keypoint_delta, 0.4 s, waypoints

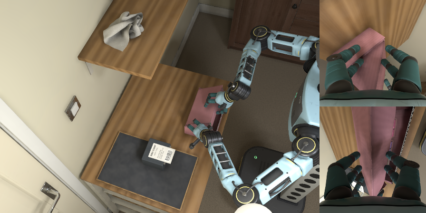R 172 1371 797, -46 87 17, 82 49 -30, 55, tips 19 -35 131, 19 36 131, -19 36 131, -19 -35 131. L 85 1409 690, -24 76 60, -63 -60 50, 54, tips 18 35 131, 19 -35 131, -19 -30 131, -19 29 131. Base. Camera 1517, -6 86 50, 100 7 0

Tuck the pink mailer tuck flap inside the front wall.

R496504502503500499495496501t500500500i500498500m500498500r500501500 L500501501496497501502503497t500501500i500500500m500495500r500499500 B500500500
